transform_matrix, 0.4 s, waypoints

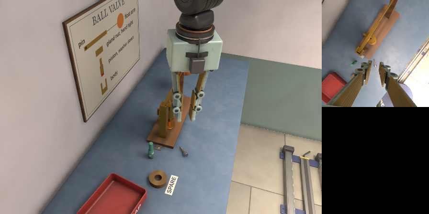R 710 -413 150, 1 -1 -100, -90 -44 0, 27. Camera 596 175 645, 24 -74 -63, -95 -32 2
matrix: 0.445 -0.896 0.007 0.710 -0.896 -0.445 -0.009 -0.413 0.011 -0.003 -1.000 0.150; gripper: 0.027

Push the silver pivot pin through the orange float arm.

matrix: 0.701 -0.713 -0.003 0.681 -0.713 -0.701 0.003 -0.374 -0.004 0.000 -1.000 0.057
